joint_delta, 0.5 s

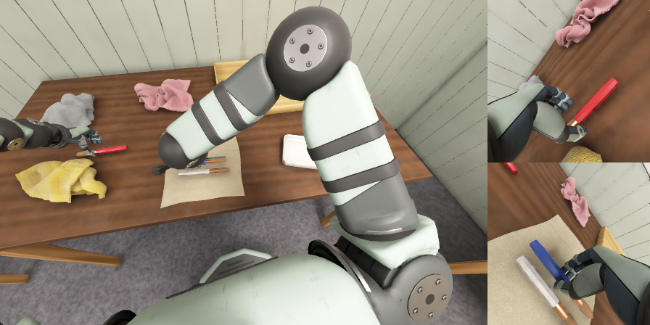R joints 131 -7 58 109 61 5 28, 465 22 45, 0 0 -100, 99 -11 0, 12, tips 13 24 105, 18 49 105, 3 49 105, -11 47 102. L joints 127 37 23 79 21 -12 -46, 630 345 36, 0 1 -100, -99 10 0, 42, tips 12 -12 104, 18 -67 105, 4 -67 105, -11 -67 102. Torso joints 602. Base. Head -18 57. Camera 121 -19 522, 52 -17 -84, -30 -95 0

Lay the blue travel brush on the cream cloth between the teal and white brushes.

R488504487503486519485488t501516495i499491497m501497499r500498499 L476501500496482511496501t500500500i500500500m500500500r500500500
